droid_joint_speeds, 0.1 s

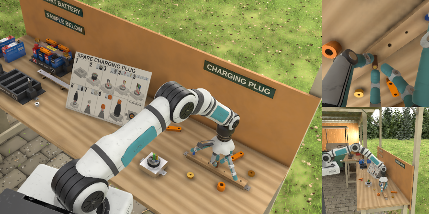R joints 28 64 69 0 46 -6, 638 -309 62, 0 0 -100, 93 -37 0, 21, tips 0 -18 146, 113 -37 129, 11 15 147, -11 15 147, -110 -36 132. Torso joints 831. Base. Camera -404 -348 1207, 73 22 -65, 33 -94 5

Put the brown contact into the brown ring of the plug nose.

[0.00, 0.00, 0.00, 0.00, 0.00, 0.00, 0.94, 0.000, 0.021, -0.004, 0.000, 0.000, 0.000, -0.010, -0.015, 0.000, 0.010, -0.015, 0.000, 0.000, 0.000, 0.000, 0.000, 0.000, 0.000, 0.00]
